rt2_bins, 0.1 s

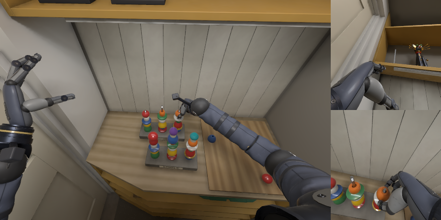R 616 -225 196, 19 33 -92, 87 -50 0, 25, tips 16 19 124, 15 72 125, 7 45 62, -10 42 56, -22 41 51. L 517 183 554, 72 -69 -3, -41 -39 -82, 96, tips 15 12 123, 21 -106 124, 4 -106 125, -13 -107 122, -28 -104 102. Camera 127 -19 787, 66 -17 -73, -25 -97 0

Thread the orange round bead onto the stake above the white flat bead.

0 124 119 125 127 129 130 182 128 127 128 128 129 128 128 128 128 128 128 128 128 128 128 128 128 128 128 128 128 0 128 128 128 128 128 128 128 128 128 128 128 128 128 128 128
